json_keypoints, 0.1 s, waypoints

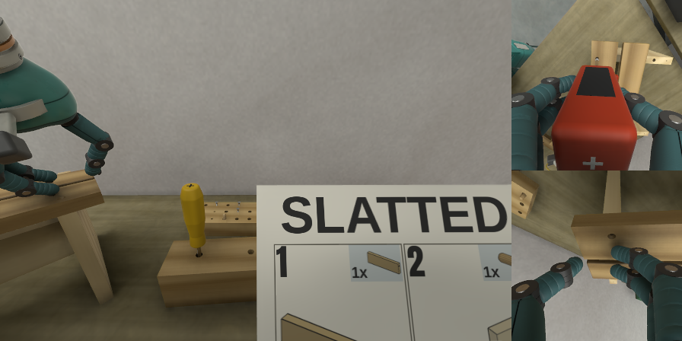R 429 255 973, 46 26 -85, -64 76 -12, 30, tips 0 -24 146, 12 23 147, -12 22 147. L 232 428 1117, -2 0 -100, 71 71 -2, 34, tips 0 25 144, 12 -27 146, -12 -27 146. Base. Head 0 22. Camera 200 -2 1070, 93 0 -37, 0 -100 0
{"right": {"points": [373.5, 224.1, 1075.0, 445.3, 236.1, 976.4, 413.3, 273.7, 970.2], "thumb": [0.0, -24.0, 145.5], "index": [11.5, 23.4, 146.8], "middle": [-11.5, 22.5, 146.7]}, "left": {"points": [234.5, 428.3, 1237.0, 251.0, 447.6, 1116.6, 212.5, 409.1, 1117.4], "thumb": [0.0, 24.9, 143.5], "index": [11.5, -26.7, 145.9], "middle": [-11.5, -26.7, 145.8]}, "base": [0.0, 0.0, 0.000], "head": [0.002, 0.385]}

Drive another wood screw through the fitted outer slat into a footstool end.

{"right": {"points": [373.9, 226.6, 1069.1, 446.4, 235.3, 969.9, 410.6, 277.1, 962.9], "thumb": [0.0, -24.2, 145.6], "index": [11.5, 35.3, 149.9], "middle": [-11.5, 23.0, 147.0]}, "left": {"points": [235.0, 431.2, 1226.9, 245.7, 444.2, 1106.5, 217.1, 416.4, 1107.5], "thumb": [0.0, -18.9, 116.7], "index": [11.5, 12.3, 128.3], "middle": [-11.5, 11.5, 128.8]}, "base": [0.0, -0.2, -0.001], "head": [0.015, 0.385]}
